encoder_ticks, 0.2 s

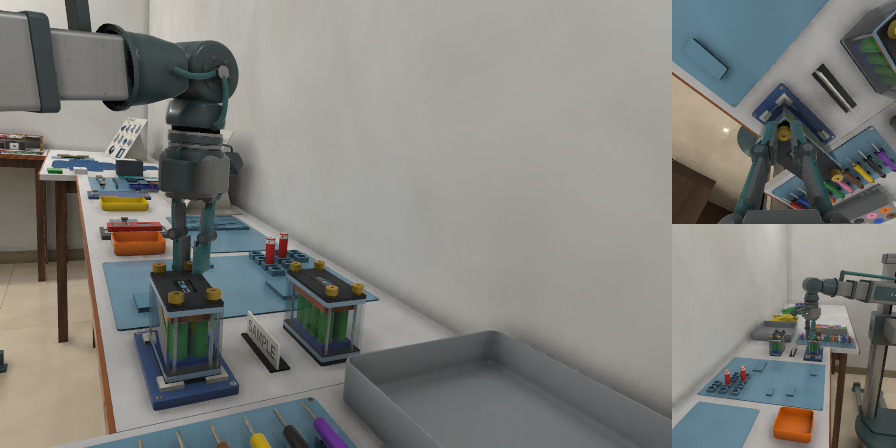R joints 67 97 52 52 0 -97 156, 267 -515 913, 0 0 -100, -69 -72 0, 14. Torso joints 586. Base. Camera -306 -379 1086, 84 -50 -19, -50 -86 9
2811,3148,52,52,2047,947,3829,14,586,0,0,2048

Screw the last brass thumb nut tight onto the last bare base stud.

2811,3149,52,52,2048,945,3834,10,586,0,0,2048
